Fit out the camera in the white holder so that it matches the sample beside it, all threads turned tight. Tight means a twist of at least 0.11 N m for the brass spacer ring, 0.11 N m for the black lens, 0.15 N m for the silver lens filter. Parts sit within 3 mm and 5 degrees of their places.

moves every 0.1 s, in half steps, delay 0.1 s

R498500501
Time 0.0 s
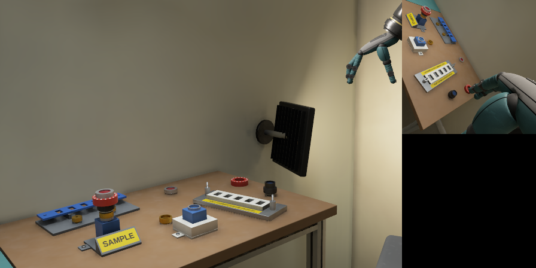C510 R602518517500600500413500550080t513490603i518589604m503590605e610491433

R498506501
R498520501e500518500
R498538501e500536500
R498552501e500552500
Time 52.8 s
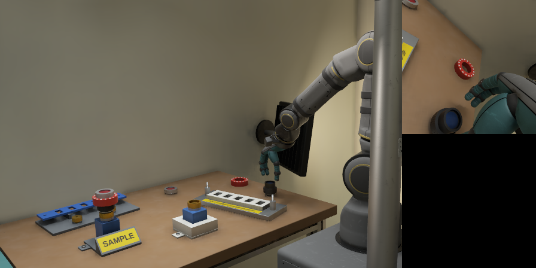C510 R548590563500600500463500593054t512506604i518573605m503573606e595502483

R495544498t501507500i500497500
R496550500t500502500i500498500
R498548501
R501540502t500499500
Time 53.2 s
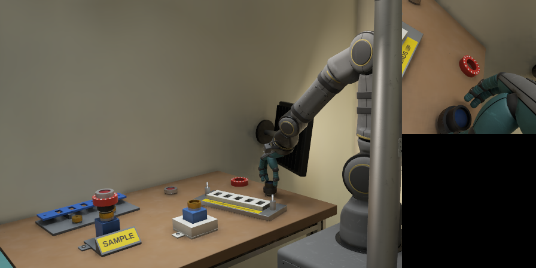C510 R547595563500600500463500593048t513510604i518570605m503571606e591502486

R501526502
R500514500
hold
Rt500503500i500497500m500497500
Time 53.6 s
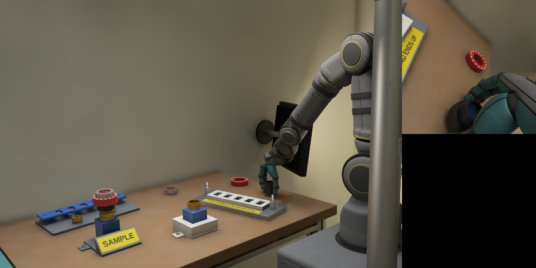C510 R547600563500600500462500593049t513509604i518570605m503571606e588502488

Rt500505500i500495500m500495500
Rt500505500i500495500m500495500
Rt500505500i500495500m500495500
Rt500504500i500495500m500494500
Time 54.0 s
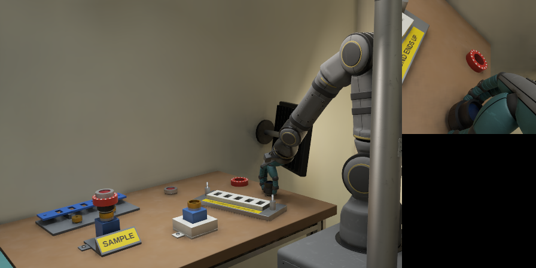C510 R547600563500600500463500593040t513513604i518566605m503566606e588502488

Rt500504500i500495500m500494500
Rt500499500i500499500m500499500
Rt500507499i500496499m500498499
Rt501516497i500491498m501496498
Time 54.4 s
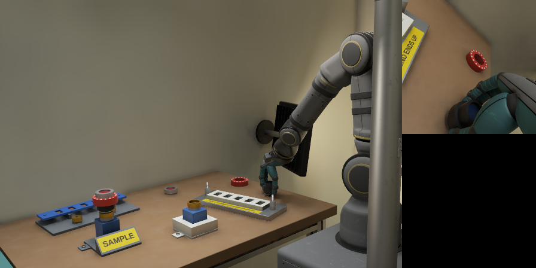C510 R547600563500600500463500593036t513514604i518563605m503563606e588502488

Rt502522495i500488497m501493498
Rt502520495
Rt501520495i499487497m500492498
Rm500491498
hold
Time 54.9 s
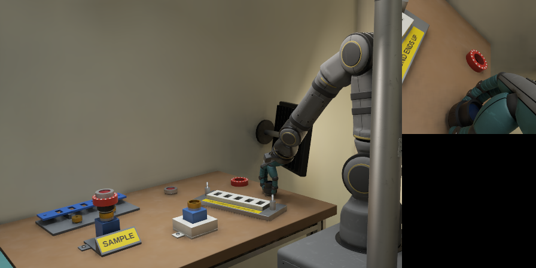C510 R547600563500600500463500593033t513516604i518561605m503562605e588502488

hold
R501476502500494500500
R498450501500488500500
R487414490500478500500
R472396471500468500500
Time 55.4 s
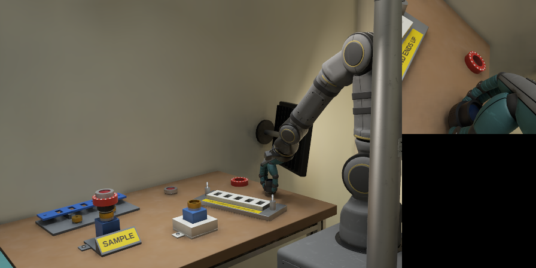C510 R547596563500600500459500591033t513516604i518561605m503562606e592502485

R445404439500462500500
R420426411500460500500
R400450391500460500500
R391462382498460501500
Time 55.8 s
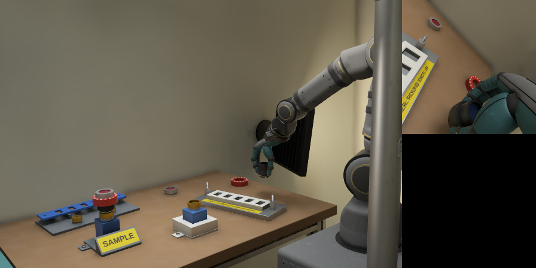C510 R538582553500600501442500582033t513516604i518561605m503562606e602503479

R388466379498460501500
R387468377498460501500
R387468377500460500500
R386470375500460500500
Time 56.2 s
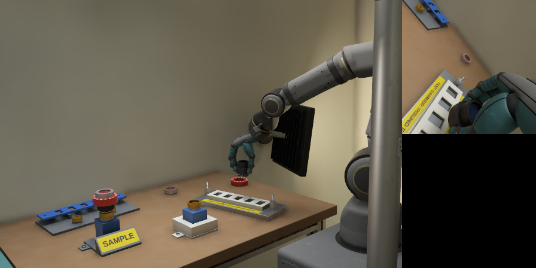C510 R520577534500600500426500567033t513516604i518561605m503562606e602503478

R386470375498458501500
R387472377498454501500
R395474384498432501500
R408480399497410499500
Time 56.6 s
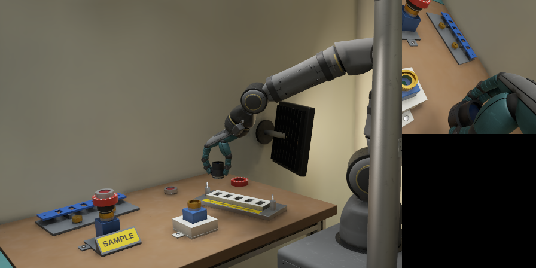C510 R502572515500600500412500548033t513516604i518561605m503562606e596502480

R436488428497392499500
R460496459498382501500
R479502483499376503500
R489504496498372505500
